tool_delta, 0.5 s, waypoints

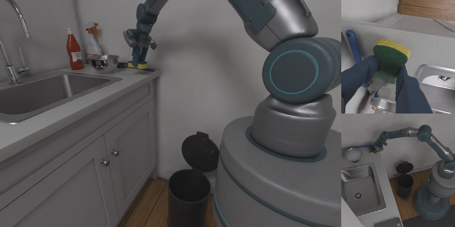R -188 173 976, -33 91 26, -52 6 -85, 40. Camera 1163, 0 43 90, 100 -1 0

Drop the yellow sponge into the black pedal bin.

R518504486499500499497
